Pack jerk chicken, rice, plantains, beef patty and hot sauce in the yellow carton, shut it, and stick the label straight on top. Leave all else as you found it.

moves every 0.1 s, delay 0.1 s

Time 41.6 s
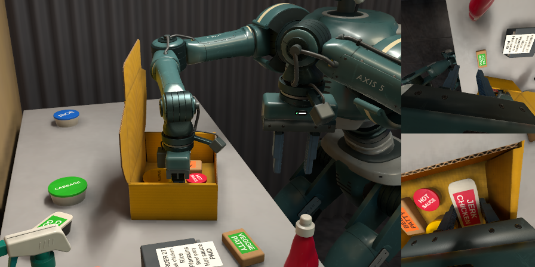C524 R490643480500600500499500400060e482581554 L541597431499600505400499503040e604569396

R500498500
R500490500
R500478500
R500463500
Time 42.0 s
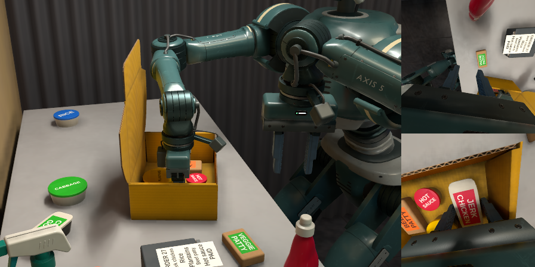C524 R490641480500600500499500400060e481579554 L541597431499600505400499503040e604569396

R500453502500500500540
R499457514500500501540e496473515
R497467528499500501536e493480529
R496482543499501501500e491490545
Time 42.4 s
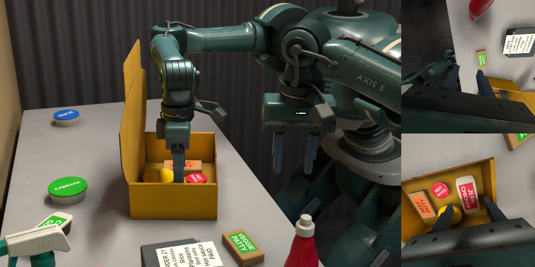C524 R490624484499600500499500400079e480569560 L541597431499600505400499503040e604568396

R495493552498501502500e493496553
R495497556498500502500
R495499557499500502500
R495499558499500501500
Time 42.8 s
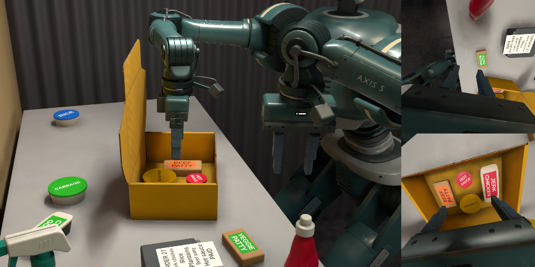C524 R488620505497600496499496400102e478569584 L541597431499600505400499503040e604569396

R494499558499500501500
R493499559499500501500
R492499557499500501500
R490500557499500501500
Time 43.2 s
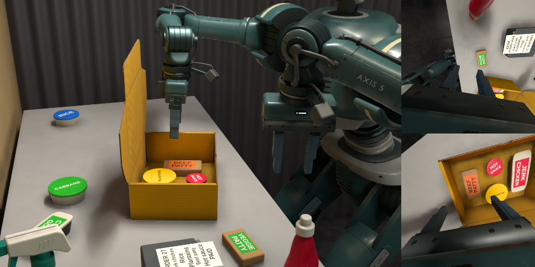C524 R486619530495600494499494400102e485570610 L541597431499600505400499503040e604569396

R487500556500500501500e532500554
R482500556500502502500
R477499553500503503500
R471500552501504503500
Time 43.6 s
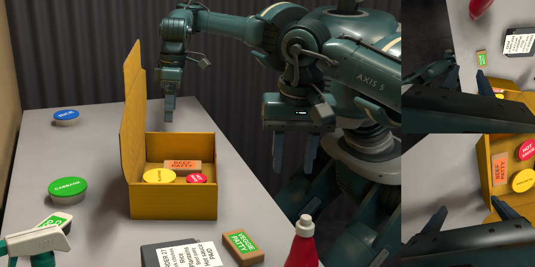C524 R480619553492599493497492400102e499571632 L541597431499600505400499503040e604568396

R466500548501505504500
R459501542501506504500
R454500536501507504500
R449501530502507504500
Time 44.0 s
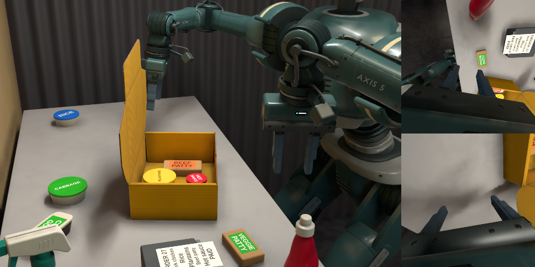C524 R464619572487599494491493401102e508573640 L541597431499600505400499503040e604568396

R448501526502507504500
R445501525502507504500
R445501523502507504500
R445502521502506504500e482497483
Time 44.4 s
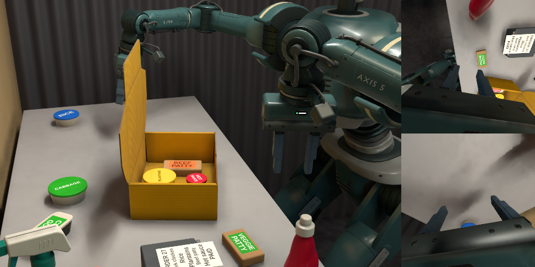C524 R443620583482598498481494402102e504573637 L541597431499600505400499503040e604568396

R444502518502505503500e478497478
R444502516503504502500e476498474
R444503515503503502500e474499469
R447503513502502501500
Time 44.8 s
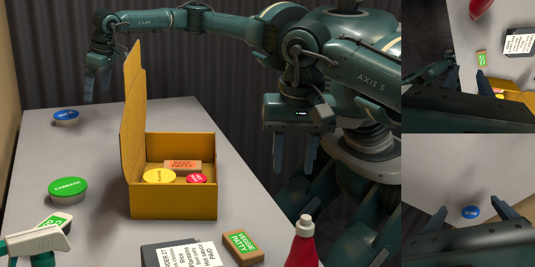C524 R420621591479598502475497403102e494572626 L541597431499600505400499503040e604568396

R450504512502501500500
R461507508502500499500
R473510505
R485509502
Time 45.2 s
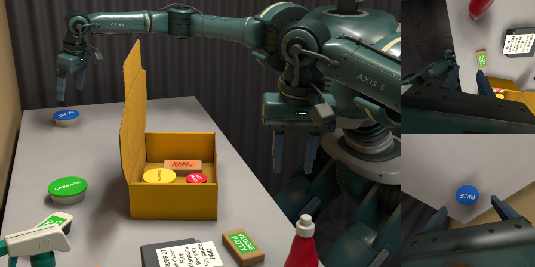C524 R402623596481598505473500404102e485573611 L541597431499600505400499503040e604568396

hold
hold
hold
R500510500500501500497
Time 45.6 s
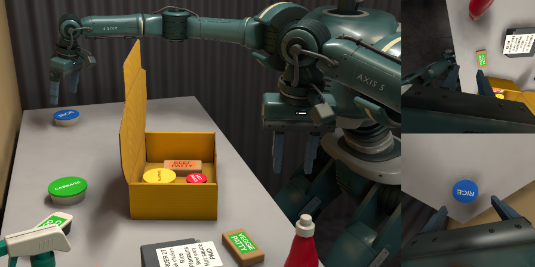C524 R399625597480598505474500404102e484573609 L541597431499600505400499503040e604568396

R500522501
R499534502500500500497
R498539502
R499534501500500500497
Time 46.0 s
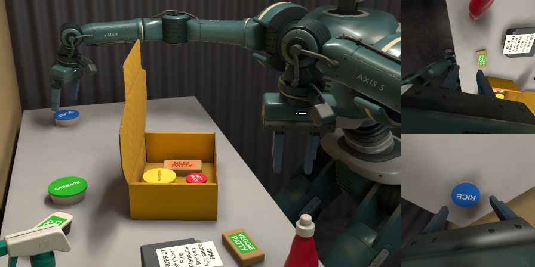C524 R399635597480598505473500404095e483578608 L541597431499600505400499503040e604568396

R499523501
R499511500500500500497
hold
R500500499500500500497
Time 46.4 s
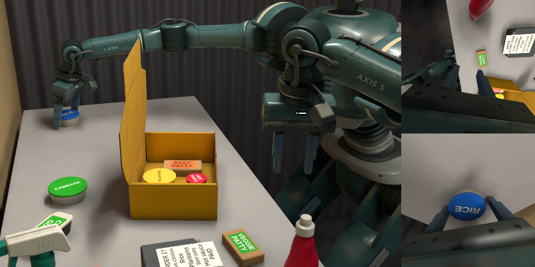C524 R399643598480598505473500404090e483581606 L541597431499600505400499503040e604568396

R500500500
R500500500500500500497
hold
R500500500500500500497
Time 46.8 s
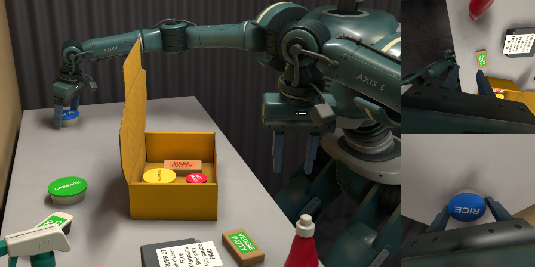C524 R399643598480598505473500404084e483581606 L541597431499600505400499503040e604568396

hold
R500500500500500500497
hold
R500500500500500500497
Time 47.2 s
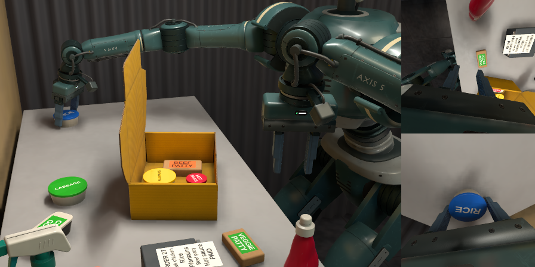C524 R399643598480598505473500404078e483581606 L541597431499600505400499503040e604568396

hold
R500500500500500500497
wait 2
R500498500
R501490500
R503481499
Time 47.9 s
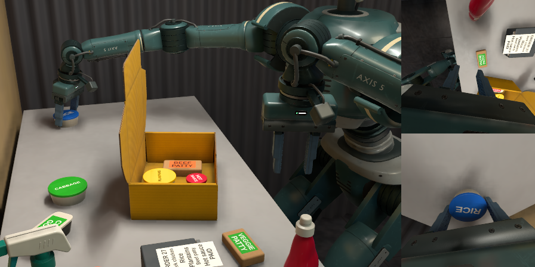C524 R399642598480598505473500404076e483580607 L541597431499600505400499503040e604568396

R516476495
R530476491500500501500
R543480489
R549485487
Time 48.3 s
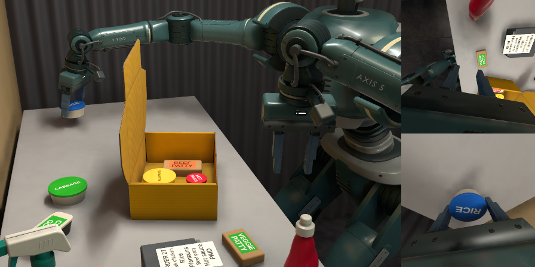C524 R410633594479598506473500404076e490576620 L541597431499600505400499503040e604568396

R552491485
R554492484500500500500
R554493483
R553492482
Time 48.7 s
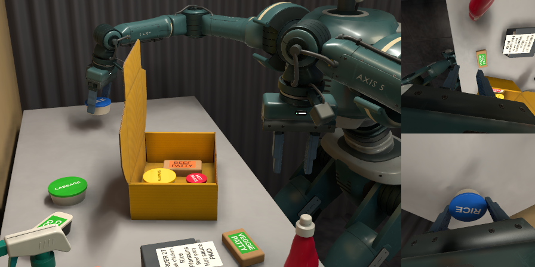C524 R431629588478597506473500404076e500575633 L541597431499600505400499503040e604568396

R552492482
R553491481
R552490480
R551489479
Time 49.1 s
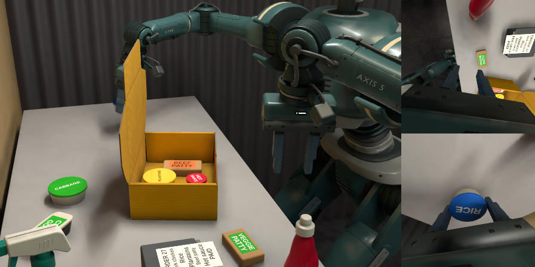C524 R453626580478597506473500404076e506574639 L541597431499600505400499503040e604568396

R550489475
R547488472
R540489465e482494485 Le501500500
R534491458e472492474
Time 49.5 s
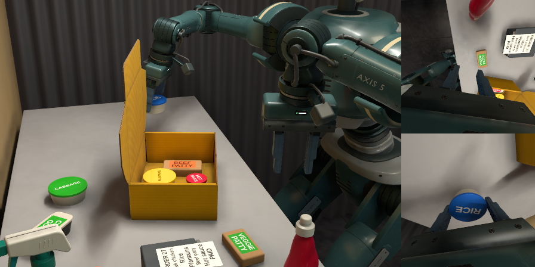C524 R472621569478597506473500404076e504573637 L541597431499600505400499503040e604568396

R526493451
R519494447
R510495445
R505497445
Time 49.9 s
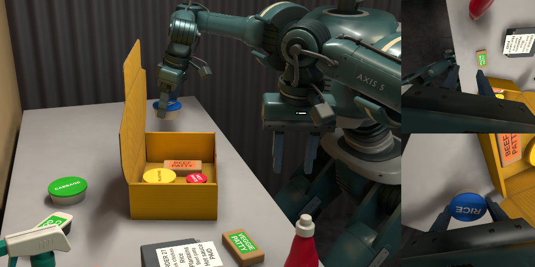C524 R480619548479597506473500404076e489571619 L541597431499600505400499503040e604568396

R501498445
R498498445500500499500e479494443
R497498445
R496498445
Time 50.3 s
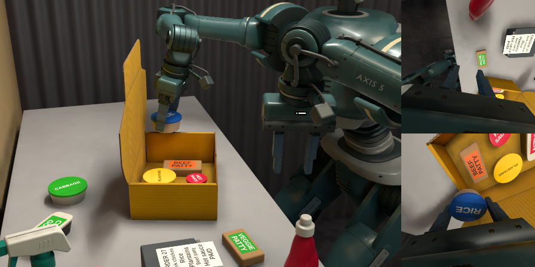C524 R479618525480598507472501404076e479569594 L541598431499600505400499503040e604569396

R496498446499499500500
R496500447
R497502457
R498504471499500500500
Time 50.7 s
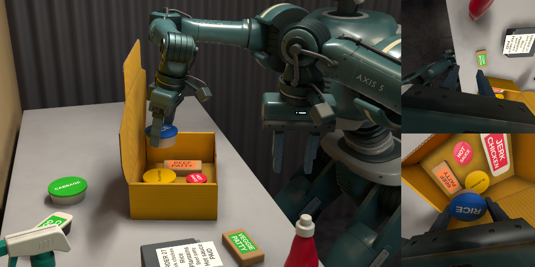C524 R478618504480598507473501404076e478569574 L541597431499600505400499503040e604569396

R498503486
R499501495
hold
hold
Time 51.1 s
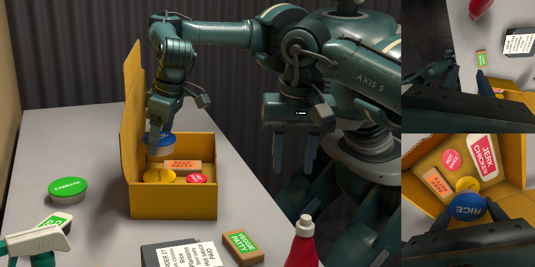C524 R478619500480598506473500404076e478569570 L541597431499600505400499503040e604569396

R497509499
R496519499
R497529499
R499532500
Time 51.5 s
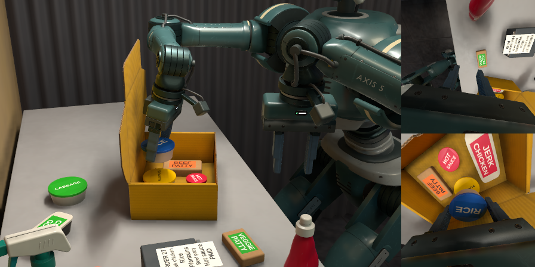C524 R476626499480598506473500404076e478573570 L541597431499600505400499503040e604569396

R500528500
R500520500500500500510
R500510500
hold
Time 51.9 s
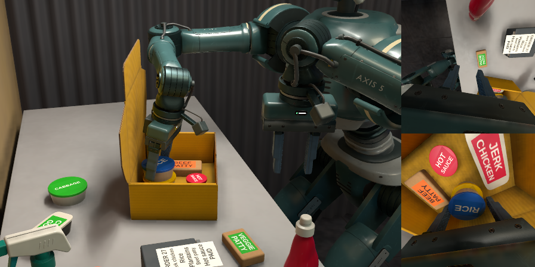C524 R476635499480598506473500404086e478577570 L541597431499600505400499503040e604569396

hold
R500498500 L499500500
R500489500 L492498500500498500500
R500478501 L484496501500495500500
R501465504500501499500 L474494501500491500500
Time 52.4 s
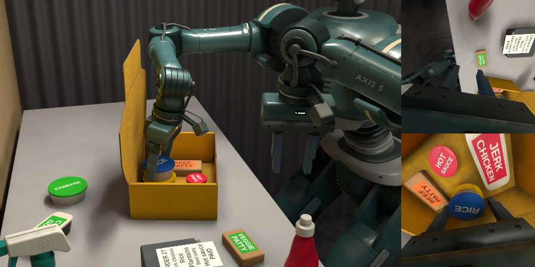C524 R477632499480598506473500404086e478575570 L539597431499600505400499502040e601568396

R503457510499503499497 L468493501500487500500e471492502
R508460524499508498500 L465492501500484500500e468490504
R513467539499514496500 L464492502499483500500e469490505
R515472546498517495497e503484542 L464493502499484500500
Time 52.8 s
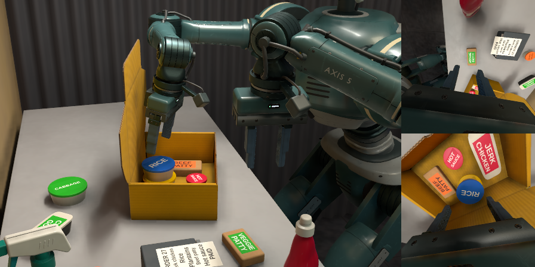C524 R479616506482598506466499406083e478567579 L525594431499600505402500482040e588565398

R515473545498517495500e506480543 L464492502500486500500
R513478536499513496497e507482534 L470493501500489501500
R509485525500508497500e505492524 L478495501500493501500
R504494513500504499497e503497512 L489498500
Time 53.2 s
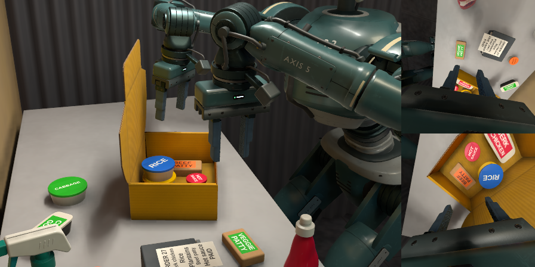C524 R485606523489599506447499415077e480561594 L512591432498600505407500464040e577562401

R502498505e501500504 L496499500500499500500
R500500501500500500497
hold
R499500500500500500497
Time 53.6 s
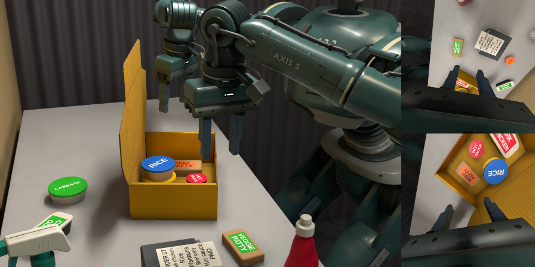C524 R485605525490599506445499416071e480561595 L510590432498600505407500463040e576562401

R500500499
R500500499500500500497
hold
R500500500500500500497
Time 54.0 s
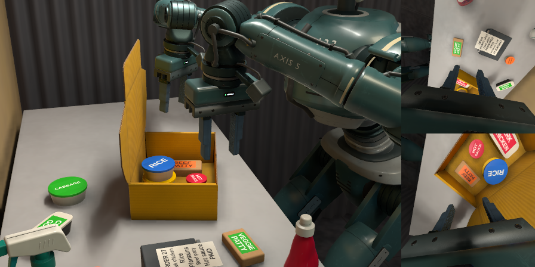C524 R485605525490599506445499416065e480561595 L510590432498600505407500463040e576562401

hold
R500500500500500500497
hold
R500500500500500500497
